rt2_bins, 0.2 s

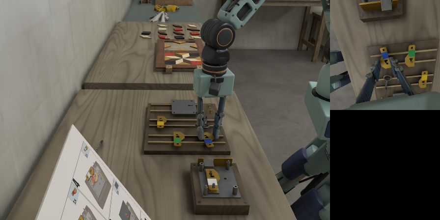R 416 233 44, 1 0 -100, 93 37 1, 32. Base. Camera 376 1044 520, 18 -87 -46, -98 -21 1

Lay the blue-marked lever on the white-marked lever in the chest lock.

0 128 128 133 128 128 128 213 128 128 128
